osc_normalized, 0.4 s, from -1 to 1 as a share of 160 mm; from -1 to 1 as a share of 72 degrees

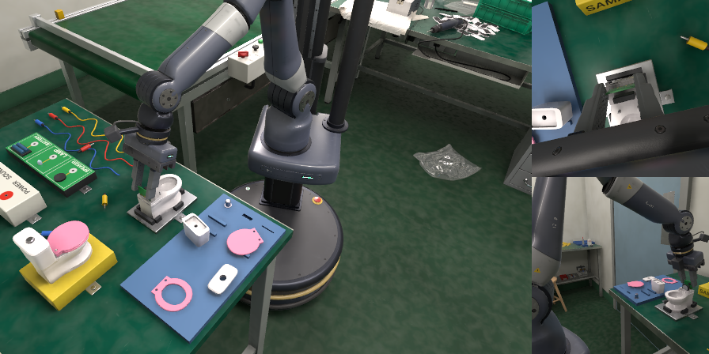R 482 -275 899, 35 -15 -92, -41 -91 0, 33. Base. Camera 1012 57 1513, -71 -8 -69, -17 98 6

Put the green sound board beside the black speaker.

[0.003, 0.001, 0.010, 0.000, 0.000, 0.000, 0.49, 0.000, 0.000, 0.000]
